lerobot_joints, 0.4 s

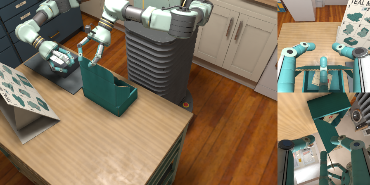R joints 83 41 -81 62 -72 102 26, 566 -179 179, -18 82 -55, -69 30 66, 40, tips 0 -31 146, 23 14 145, -23 13 145. L joints 115 15 -97 105 -149 101 2, 593 -1 316, 77 -1 -64, 31 -87 39, 38, tips 0 30 146, 26 -15 147, -17 -10 144. Torso joints 315. Base. Camera 1082 609 1031, -51 -38 -77, -58 81 -1
{"right_j1.pos": 82.9, "right_j2.pos": 41.5, "right_j3.pos": -80.8, "right_j4.pos": 61.6, "right_j5.pos": -72.1, "right_j6.pos": 101.8, "right_j7.pos": 26.0, "right_grip.pos": 28, "right_thumb_x.pos": 0.0, "right_thumb_y.pos": -31.2, "right_thumb_z.pos": 145.9, "right_index_x.pos": 22.8, "right_index_y.pos": 13.5, "right_index_z.pos": 145.3, "right_middle_x.pos": -23.3, "right_middle_y.pos": 13.5, "right_middle_z.pos": 145.1, "left_j1.pos": 114.7, "left_j2.pos": 14.6, "left_j3.pos": -96.5, "left_j4.pos": 105.2, "left_j5.pos": -148.8, "left_j6.pos": 101.2, "left_j7.pos": 1.8, "left_grip.pos": 27, "left_thumb_x.pos": 0.0, "left_thumb_y.pos": 30.1, "left_thumb_z.pos": 146.5, "left_index_x.pos": 26.0, "left_index_y.pos": -15.2, "left_index_z.pos": 146.6, "left_middle_x.pos": -17.4, "left_middle_y.pos": -10.4, "left_middle_z.pos": 143.9, "t1.pos": 315.2, "forward.pos": 0.0, "left.pos": 0.0, "turn_left.pos": 0.0}

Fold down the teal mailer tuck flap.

{"right_j1.pos": 82.7, "right_j2.pos": 41.0, "right_j3.pos": -80.7, "right_j4.pos": 60.3, "right_j5.pos": -71.8, "right_j6.pos": 102.2, "right_j7.pos": 25.4, "right_grip.pos": 35, "right_thumb_x.pos": 0.0, "right_thumb_y.pos": -32.9, "right_thumb_z.pos": 146.8, "right_index_x.pos": 29.2, "right_index_y.pos": 16.3, "right_index_z.pos": 147.0, "right_middle_x.pos": -28.6, "right_middle_y.pos": 16.9, "right_middle_z.pos": 146.8, "left_j1.pos": 115.5, "left_j2.pos": 14.7, "left_j3.pos": -97.6, "left_j4.pos": 114.4, "left_j5.pos": -150.9, "left_j6.pos": 105.7, "left_j7.pos": 8.2, "left_grip.pos": 35, "left_thumb_x.pos": 0.0, "left_thumb_y.pos": 30.1, "left_thumb_z.pos": 146.5, "left_index_x.pos": 26.5, "left_index_y.pos": -14.7, "left_index_z.pos": 146.5, "left_middle_x.pos": -34.4, "left_middle_y.pos": -19.3, "left_middle_z.pos": 148.7, "t1.pos": 314.9, "forward.pos": 0.0, "left.pos": 0.0, "turn_left.pos": 0.0}
